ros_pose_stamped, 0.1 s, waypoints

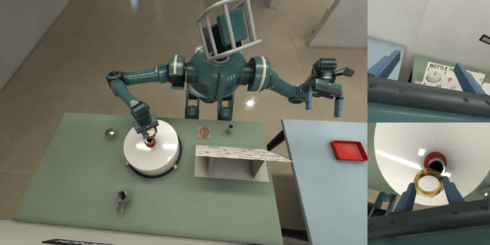R 354 -341 940, 0 0 -100, 48 -87 0, 53. L 324 402 1159, 95 -19 -24, -16 -97 16, 110. Base. Camera 723 -113 1736, -48 -6 -87, -6 100 -3
right_pose: {position: {x: 0.3538, y: -0.3414, z: 0.9402}, orientation: {x: 0.968, y: 0.250, z: 0.002, w: 0.000}}
right_gripper: {position: 0.0530}
left_pose: {position: {x: 0.3237, y: 0.4020, z: 1.1593}, orientation: {x: 0.786, y: -0.012, z: 0.607, w: 0.112}}
left_gripper: {position: 0.1100}
base: {forward: 0.0000, left: 0.0000, turn_left: 0.000}

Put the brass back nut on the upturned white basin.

right_pose: {position: {x: 0.3779, y: -0.3519, z: 0.9289}, orientation: {x: 0.969, y: 0.247, z: 0.005, w: 0.003}}
right_gripper: {position: 0.0432}
left_pose: {position: {x: 0.3235, y: 0.4020, z: 1.1589}, orientation: {x: 0.786, y: -0.012, z: 0.607, w: 0.112}}
base: {forward: -0.0002, left: 0.0000, turn_left: 0.000}
